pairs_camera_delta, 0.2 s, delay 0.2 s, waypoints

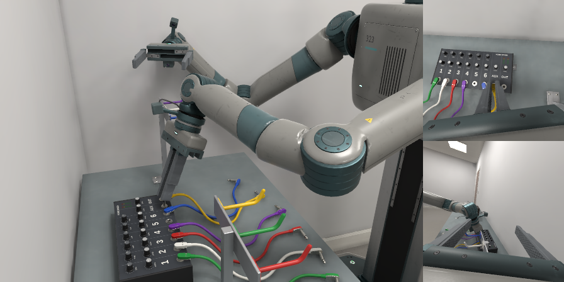R -147 -218 999, -7 46 -89, -100 -4 6, 128. L -112 126 847, -33 93 17, -51 -33 80, 11. Camera 527, -1 -92 -40

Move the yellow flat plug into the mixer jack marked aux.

R: position x=-1 y=+1 z=-1 | L: position x=+0 y=+13 z=+6 rotation rx=+0.3 ry=+0.2 rz=-0.3 grip=-11
